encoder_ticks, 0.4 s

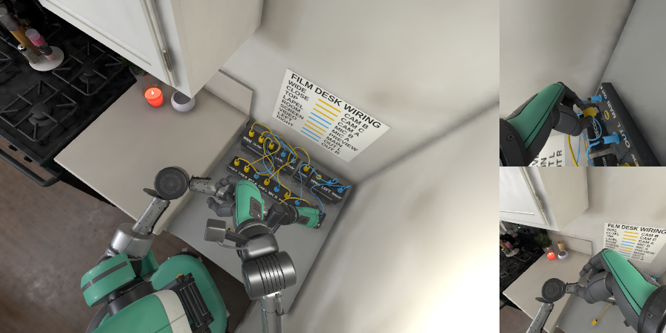R joints 139 -7 -48 47 102 -86 53, 401 203 506, -38 55 -74, 82 57 0, 10, tips 15 29 124, 15 65 126, 6 43 74, -10 40 66, -22 39 59. L joints 126 31 -116 89 56 -31 10, 716 68 92, 66 25 -71, -45 88 -11, 5, tips 20 -33 124, 16 -61 125, 6 -45 62, -10 -43 56, -22 -42 51. Torso joints 160. Base. Camera 353 72 1028, 25 26 -93, 85 -52 8
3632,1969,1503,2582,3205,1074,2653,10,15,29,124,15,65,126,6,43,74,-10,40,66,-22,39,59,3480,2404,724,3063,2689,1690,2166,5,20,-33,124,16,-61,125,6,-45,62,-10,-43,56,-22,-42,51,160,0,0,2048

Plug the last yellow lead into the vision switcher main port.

3635,1967,1504,2578,3205,1073,2652,10,15,29,124,15,64,126,6,43,74,-10,41,67,-21,39,59,3482,2394,688,3053,2665,1726,2135,0,16,-46,120,18,-46,121,6,-45,62,-10,-43,55,-22,-42,50,159,0,0,2048
